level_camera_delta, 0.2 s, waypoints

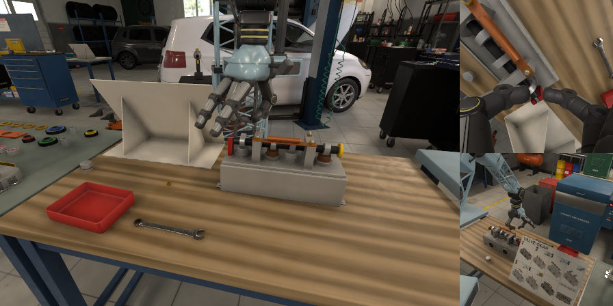R 49 194 530, -2 100 -3, -78 -3 -62, 16, tips 0 -21 158, 30 125 157, 0 19 160, -30 124 157. Base. Camera 394, 0 47 88, 100 0 0

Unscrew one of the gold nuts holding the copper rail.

R518503499502494498500t500500500i500500501m500499500r500500500 B500500500
